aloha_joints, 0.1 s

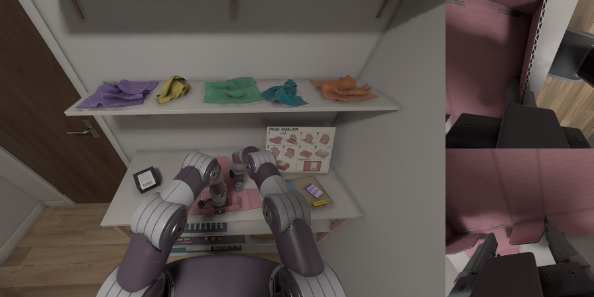R joints -11 67 15 57 0 41 -83, 565 -92 49, 1 0 -100, 100 6 1, 87. L joints -27 52 28 85 1 14 -60, 410 11 18, 1 -1 -100, -100 -7 -1, 7. Torso joints 782. Base. Camera 22 -1 862, 72 -1 -70, -1 -100 0
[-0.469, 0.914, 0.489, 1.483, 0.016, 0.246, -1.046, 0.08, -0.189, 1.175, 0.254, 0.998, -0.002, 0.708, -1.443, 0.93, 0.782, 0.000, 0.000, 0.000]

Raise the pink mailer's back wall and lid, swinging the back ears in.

[-0.470, 0.949, 0.489, 1.458, 0.006, 0.245, -1.053, 0.00, -0.189, 1.150, 0.263, 1.024, 0.000, 0.712, -1.446, 0.91, 0.780, 0.000, 0.000, 0.000]
